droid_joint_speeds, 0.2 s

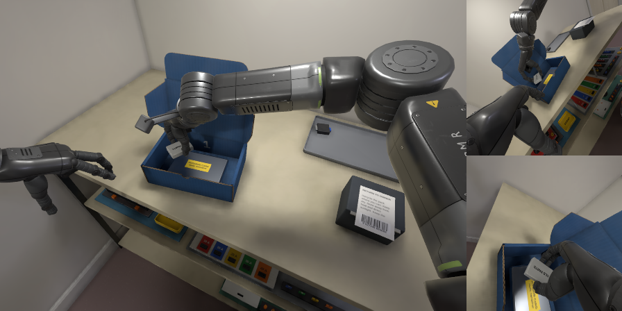R joints 105 18 -106 89 67 -53 59, 569 16 98, 0 0 -100, 92 40 0, 35, tips 16 21 124, 24 71 126, 6 71 125, -10 43 56, -22 41 51. L joints 81 71 -73 115 104 -53 -23, 441 215 133, 6 -13 -99, -48 87 -14, 96, tips 15 12 123, 24 -106 124, 7 -107 125, -10 -40 66, -22 -39 60. Torso joints 236. Base. Head -13 42. Camera 121 -16 523, 66 -16 -73, -22 -98 2

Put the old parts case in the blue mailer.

[-0.26, -0.04, -0.07, -0.07, -0.30, 0.13, 0.13, 0.78, 0.000, 0.000, 0.000, 0.000, 0.000, 0.000, 0.000, 0.000, 0.000, 0.000, 0.000, 0.000, 0.000, 0.000, 0.000, 0.00, 0.00, 0.00, 0.00, 0.00, 0.00, 0.00, 0.00, 0.000, 0.000, 0.000, 0.000, 0.000, 0.000, 0.000, 0.000, 0.000, 0.000, 0.000, 0.000, 0.000, 0.000, 0.000, 0.000, 0.000, 0.000, 0.00, 0.00, 0.00]
